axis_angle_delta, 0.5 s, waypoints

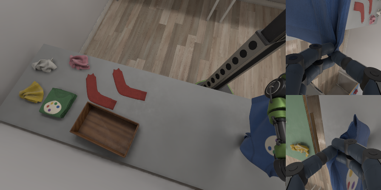R 597 -449 1175, 28 42 -86, -48 -72 -51, 0, tips 0 -3 143, 12 6 146, -12 9 147. L 257 -215 1175, -42 -63 -65, -36 -54 76, 0, tips 0 5 144, 12 -7 147, -12 -4 146. Base. Camera 264 -1052 1835, -32 11 -94, 30 95 1

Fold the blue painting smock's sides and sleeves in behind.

right position: -2.9 -4.3 -4.6; rotation: -0.80 0.60 0.01 3.2; thumb: 0.0 2.2 -1.3; index: 0.0 -2.0 -1.0; middle: 0.0 -2.0 -1.1
left position: -2.9 -4.3 -4.5; rotation: 0.78 -0.63 -0.02 3.3; gripper: 0.1; thumb: 0.0 -2.3 -1.4; index: 0.0 2.1 -1.1; middle: 0.0 1.8 -1.0
